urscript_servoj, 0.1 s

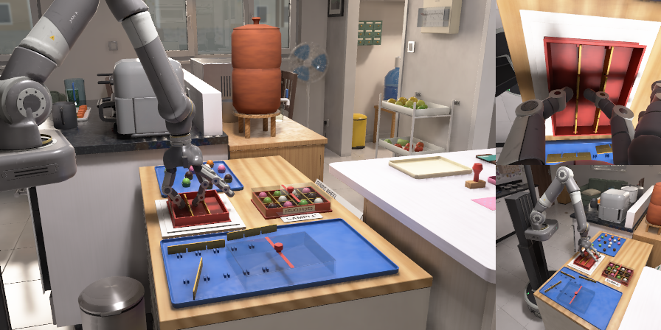R joints -23 35 -26 131 39 22 -32, 472 -11 44, 6 -2 -100, 96 -26 7, 18, tips 0 -22 176, 30 124 157, 0 20 178, -30 124 157. Torso joints 808. Base. Camera -8 -1214 535, 47 83 -29, 87 -50 -1
servoj([-0.3995, 0.6045, -0.4518, 2.2805, 0.6855, 0.3837, -0.5558])
rq_move(224)
set_thumb([0.000, -0.022, 0.176])
set_index([0.030, 0.124, 0.157])
set_middle([0.000, 0.020, 0.178])
set_ring([-0.030, 0.124, 0.157])
set_torso([0.808])
set_base([0.000, 0.000, 0.0000])

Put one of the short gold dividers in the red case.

servoj([-0.4167, 0.5921, -0.4712, 2.2826, 0.6660, 0.3993, -0.5450])
set_index([0.030, 0.125, 0.157])
set_ring([-0.030, 0.125, 0.157])
set_base([0.000, 0.000, 0.0001])
